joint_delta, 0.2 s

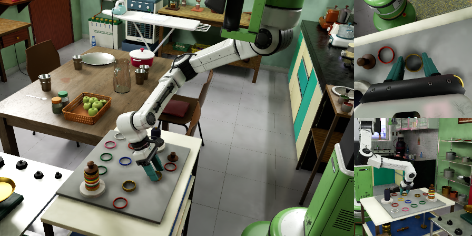R joints 24 59 -112 101 85 -81 81, 614 199 35, -50 0 -87, 1 100 0, 48. Torso joints 518. Base. Camera 335 1036 817, 22 -83 -52, -95 -30 8

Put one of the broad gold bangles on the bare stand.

R507510507520508490510496 B500500500
